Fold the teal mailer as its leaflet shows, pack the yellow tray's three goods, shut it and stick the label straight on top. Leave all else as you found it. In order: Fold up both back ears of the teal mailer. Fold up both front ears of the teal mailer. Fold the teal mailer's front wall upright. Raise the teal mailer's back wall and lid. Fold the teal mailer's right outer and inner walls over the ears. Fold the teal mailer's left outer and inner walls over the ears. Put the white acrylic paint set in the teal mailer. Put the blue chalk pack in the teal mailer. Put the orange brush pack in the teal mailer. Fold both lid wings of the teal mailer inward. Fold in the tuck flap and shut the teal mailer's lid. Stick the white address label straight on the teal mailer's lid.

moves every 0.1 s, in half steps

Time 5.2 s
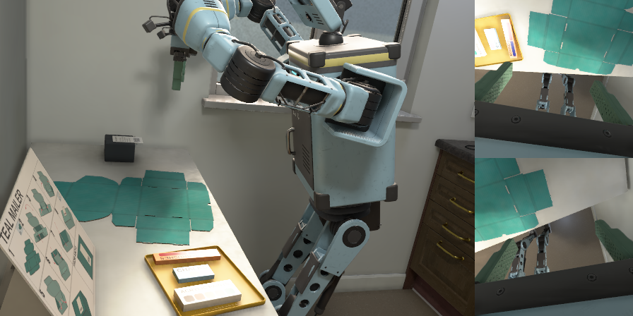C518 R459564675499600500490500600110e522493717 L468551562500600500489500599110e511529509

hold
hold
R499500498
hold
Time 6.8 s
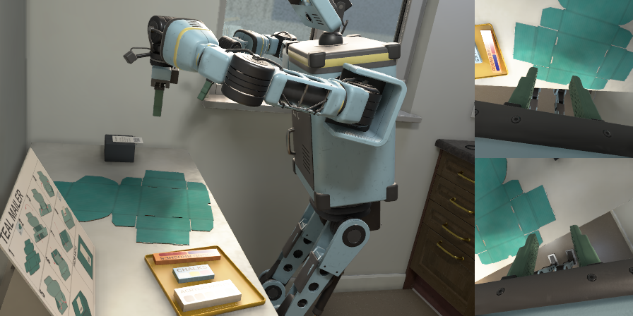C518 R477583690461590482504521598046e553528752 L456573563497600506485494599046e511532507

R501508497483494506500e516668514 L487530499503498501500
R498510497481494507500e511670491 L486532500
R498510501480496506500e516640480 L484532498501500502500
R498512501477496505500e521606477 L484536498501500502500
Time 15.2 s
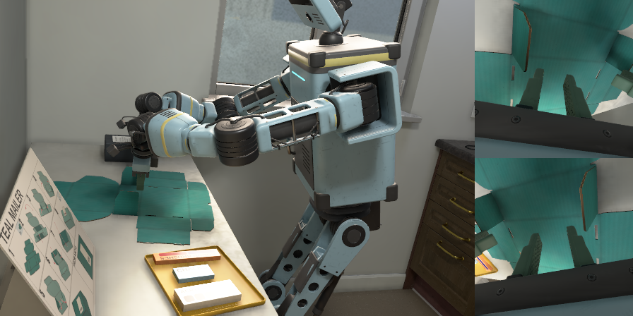C518 R442633619504593463488537592044e503591679 L449634582495593536488464592037e511570517

R579512549516500502500 L588512474484500498500e526492438
R578526554514498500500 L588524467485500495500e528494444
R576534558514498500500 L586532464485502495500
R572538560514500500500 L585538462484502498500
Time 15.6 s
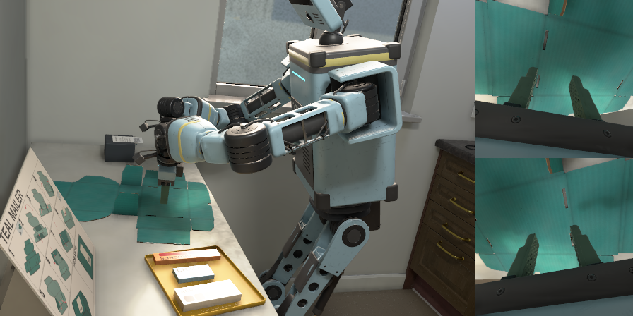C518 R459638631503597474487526596046e513599693 L468639575497597525488475596046e517569504

R572536560517500501500 L585536462484500498500
R571536559517500501500 L584536460486500497500
R571536559514500500500 L582536461485500495500
R571536559514500500500 L584538460483500496500e528504470
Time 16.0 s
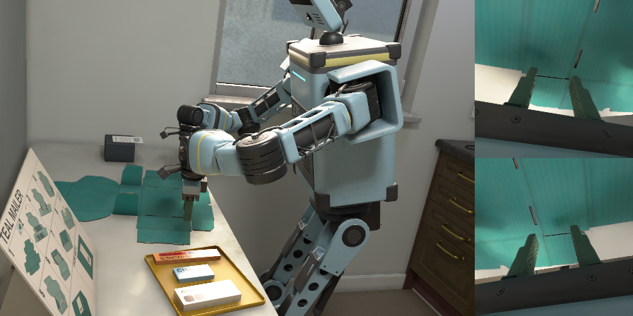C518 R475646644501599486487514598046e524603706 L486647566498599514487486598046e525571495

R568536558516500502500 L580536462484500498500e527502471
R547536539510500501500 L555534474489500498500
R519534514 L522534490496500498500
R501522502 L502522499
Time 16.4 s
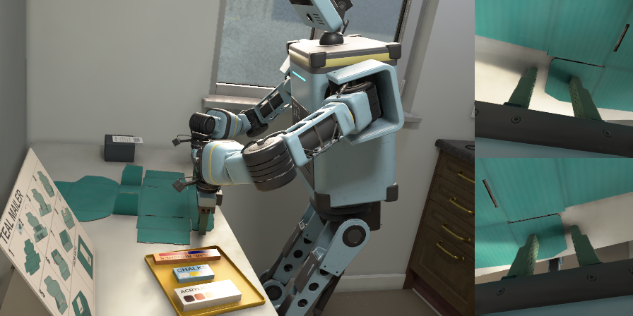C518 R483652651501600492487508599046e532605714 L496653562499600508487492599046e529573492

L497510499
hold
hold
R499506491 L499506513
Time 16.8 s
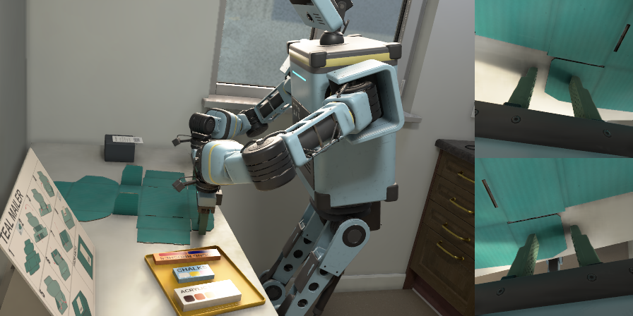C518 R483653651501600493487507599046e532605713 L496653562499600507487493599046e528573492

R500502486e492500495 L497504525
R500502478 L497502533
R499502477 L497502533
R500500481 L499500520
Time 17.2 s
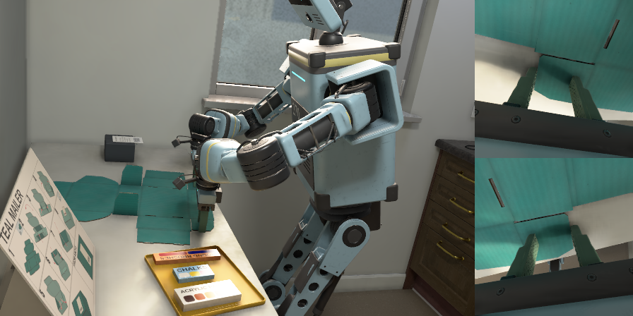C518 R483653648501600494488506599047e530605712 L496653565499600506487494599047e526574495

R501496487 L497496514506500501500
R501484487492498498500 L497484514510500501500
R502470484487498499500 L496468517514500503500
R505456478484498498500 L498454523517500504500
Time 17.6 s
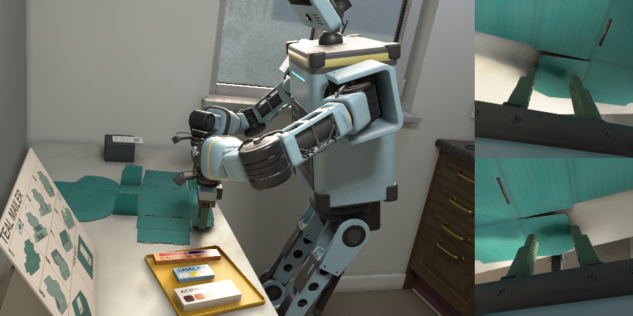C518 R483648648501600491487509599047e530604712 L496649566499600509486490599047e527573494

R505452471482498498500 L497450528518502502500
R505462471482498498500 L498460530517502501500
R502484482482500498500 L497482521516500502500
R499524513475500497500 L501522487527500504500e543504463
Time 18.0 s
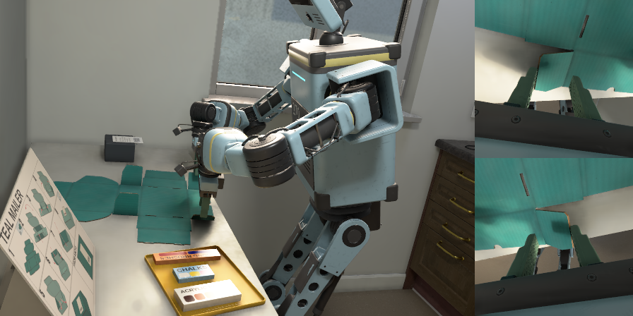C518 R484642645502598480487520597047e530603713 L496643568497598519487481597047e528571491

R495552537465500494500 L504552462537502505500
R497542521462500493500 L502544477539502506500
R498512494465500497500 L497512507537500505500
R500484486467500497500 L495482515532498505500
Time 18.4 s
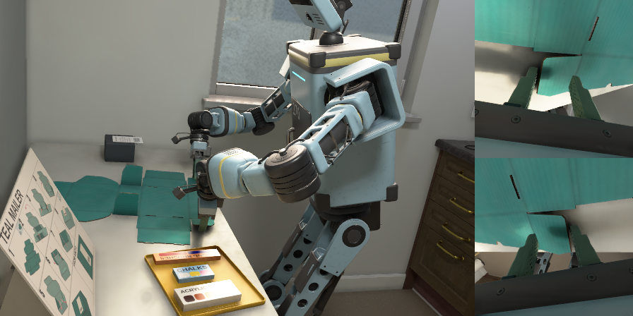C518 R483649648506590457488543590046e540604721 L496650565495590543488457589046e540574482

R500464488473500496500 L497464514527500504500
R502454482484500498500 L498454518516500502500
R505454471496500500496 L497454528504500500496
R507462462507500500500 L494460539494500499500
